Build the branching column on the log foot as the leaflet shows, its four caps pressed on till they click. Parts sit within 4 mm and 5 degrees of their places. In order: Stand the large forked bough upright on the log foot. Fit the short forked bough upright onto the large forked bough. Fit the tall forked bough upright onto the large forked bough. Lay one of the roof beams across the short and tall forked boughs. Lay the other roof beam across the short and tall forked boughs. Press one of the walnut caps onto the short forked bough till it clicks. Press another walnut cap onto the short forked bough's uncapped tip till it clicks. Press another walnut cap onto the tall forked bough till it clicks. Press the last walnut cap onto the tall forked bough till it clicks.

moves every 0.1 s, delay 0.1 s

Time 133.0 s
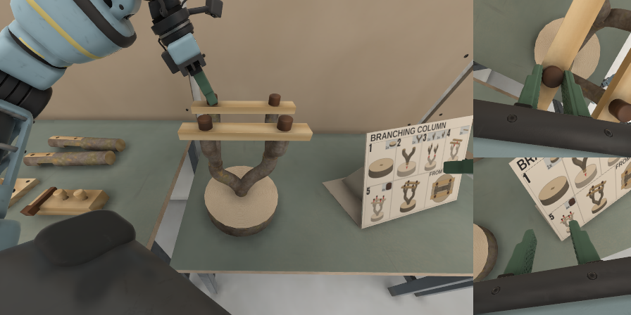C543 R596548296515573567598499480044e628546205 L487537345537592510525501403026e401523320 E529542

L500506499
L500507500
L501508500
L501509500
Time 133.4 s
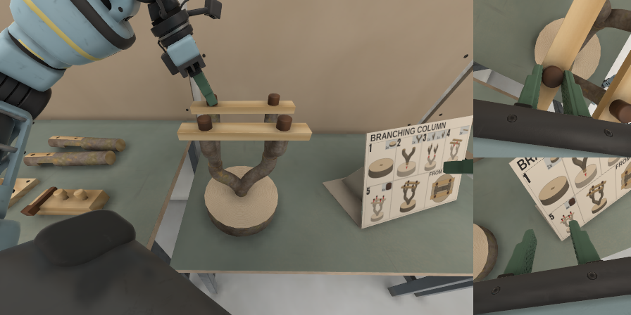C542 R596548296515573567598499480044e628546205 L486538345537592510525501403026e400523320 E529542

L500500500500500500500
L501500500499500501500
hold
hold
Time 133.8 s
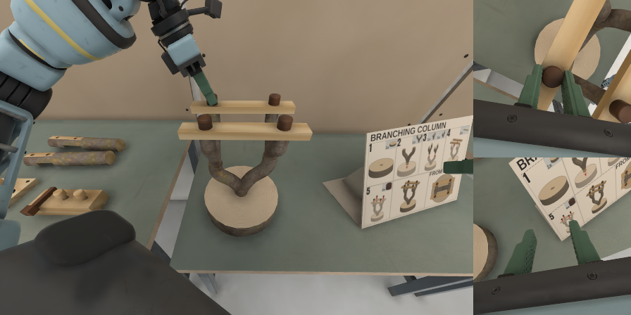C543 R596548296515573567598499480044e628546205 L487538345537592510525500403026e401523320 E529542

hold
hold
L500501499500500500518
L500501499500501501500
hold
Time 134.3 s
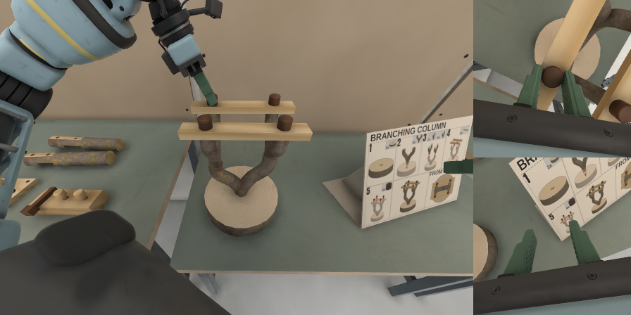C543 R596548296515573567598499480044e628546205 L486538345537592510525501403042e401523320 E529542

L500500500499500500500
L500499500
L498487500
L496472499501499500517
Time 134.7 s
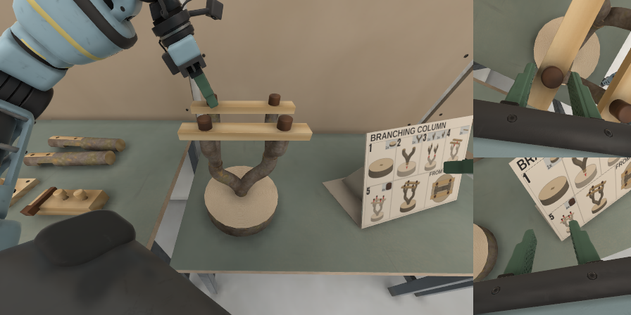C543 R596548296515573567598499480044e628546205 L486537345536593509524500403044e401522320 E529542

L498466504503492496500
L501466511506482492532
L503470516507476490500
L505473517508475489516
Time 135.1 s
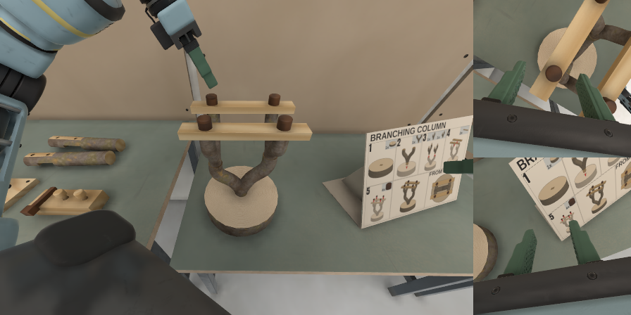C543 R596548296515573567598499480044e628546205 L486523348541589522542503409078e402517319 E529542

L506476516508476489500
L505477515508477489500
L503480514507480490500e505496501
L502485511505484493500
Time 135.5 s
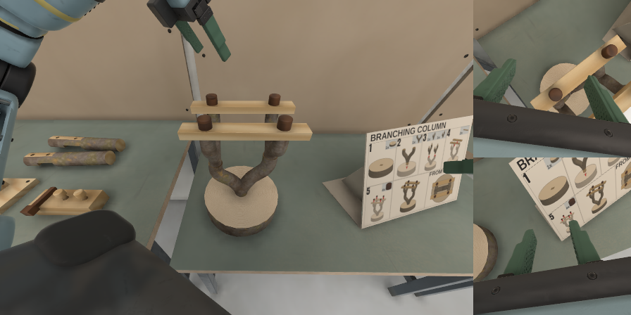C543 R596548296515573567598499480044e628546205 L488512355543578546572502430091e403515318 E529542

L502492506503491496500
L501497502
hold
L500500500500500500500
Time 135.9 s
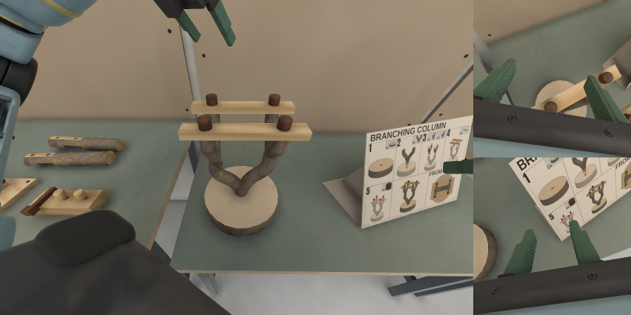C543 R596548296515573567598499480044e628546205 L489509357541573554579500439091e404514319 E529542

hold
hold
hold
hold
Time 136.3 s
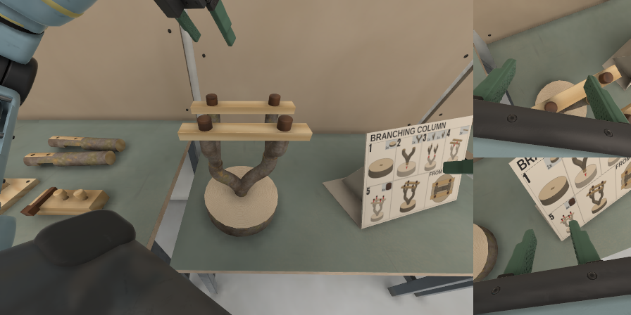C543 R596548296515573567598499480044e628546205 L489509357541573554579500439091e404514319 E529542

hold
hold
hold
hold
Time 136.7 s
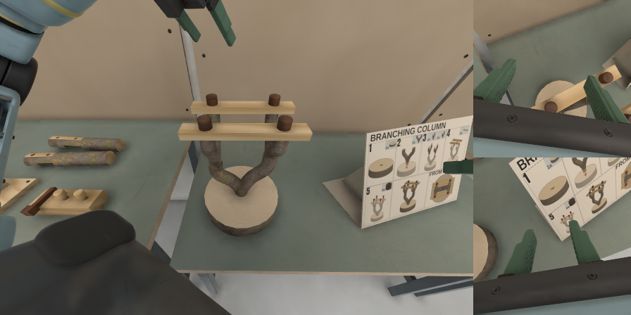C543 R596548296515573567598499480044e628546205 L489509357541573554579500439091e404514319 E529542

done
